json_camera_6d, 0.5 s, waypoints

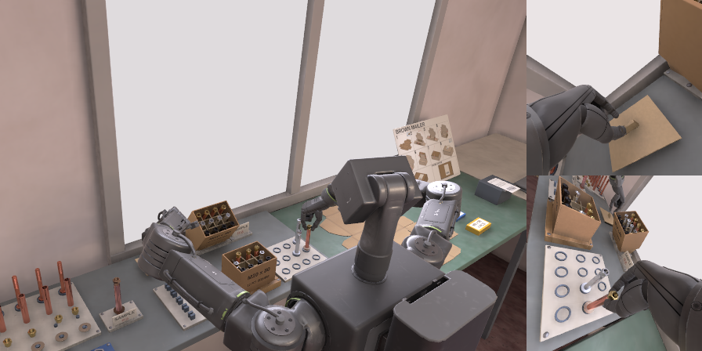R 152 173 1526, -8 88 46, -99 -13 7, 2, tips 13 29 104, 13 50 105, 6 37 59, -8 34 53, -18 33 47. L -326 228 1424, -14 84 53, 67 47 -57, 9, tips 13 -24 105, 13 -54 106, 6 -36 63, -8 -34 56, -18 -33 50. Base. Camera 952, 8 -88 -46
{"right": {"position": [0.152, 0.173, 1.526], "rotation": [-0.125, 0.453, -0.883, -0.989, -0.128, 0.074], "gripper": 0.002, "thumb": [0.013, 0.029, 0.104], "index": [0.013, 0.050, 0.105], "middle": [0.006, 0.037, 0.059], "ring": [-0.008, 0.034, 0.053], "little": [-0.018, 0.033, 0.047]}, "left": {"position": [-0.326, 0.228, 1.424], "rotation": [0.729, -0.273, 0.627, 0.670, 0.472, -0.573], "gripper": 0.009, "thumb": [0.013, -0.024, 0.105], "index": [0.013, -0.054, 0.106], "middle": [0.006, -0.036, 0.063], "ring": [-0.008, -0.034, 0.056], "little": [-0.018, -0.033, 0.050]}, "base": [0.000, 0.000, 0.000]}

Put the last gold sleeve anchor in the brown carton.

{"right": {"position": [0.143, 0.094, 1.471], "rotation": [-0.124, 0.453, -0.883, -0.989, -0.127, 0.074], "gripper": 0.000, "thumb": [0.013, 0.036, 0.102], "index": [0.014, 0.041, 0.103], "middle": [0.006, 0.037, 0.055], "ring": [-0.008, 0.034, 0.050], "little": [-0.018, 0.034, 0.044]}, "left": {"position": [-0.326, 0.228, 1.424], "rotation": [0.729, -0.274, 0.627, 0.670, 0.473, -0.573], "gripper": 0.009, "thumb": [0.013, -0.024, 0.105], "index": [0.012, -0.054, 0.106], "middle": [0.006, -0.036, 0.063], "ring": [-0.009, -0.034, 0.055], "little": [-0.018, -0.033, 0.051]}, "base": [0.000, 0.000, 0.000]}
